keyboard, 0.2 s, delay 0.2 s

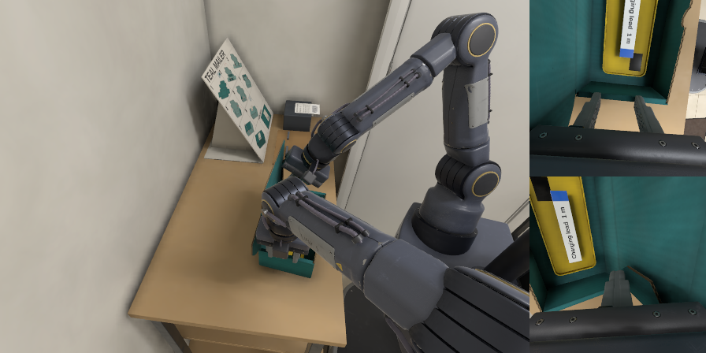R 63 561 535, -44 89 13, -86 -45 24, 0. L 45 597 348, 3 99 11, 97 0 -26, 48. Base. Camera 680, 0 70 72, 100 0 0

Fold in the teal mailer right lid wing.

R> a1
